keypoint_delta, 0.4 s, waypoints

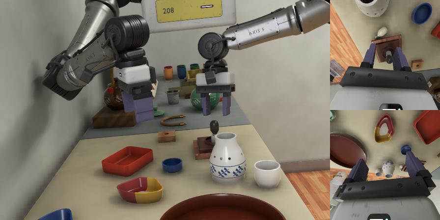R -83 215 823, 2 100 -1, -34 1 94, 94. L 112 282 995, -5 99 -16, -91 2 40, 44. Base. Camera 424, -3 26 97, 99 10 0

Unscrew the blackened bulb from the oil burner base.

R500500500 L493522557516503547506505529
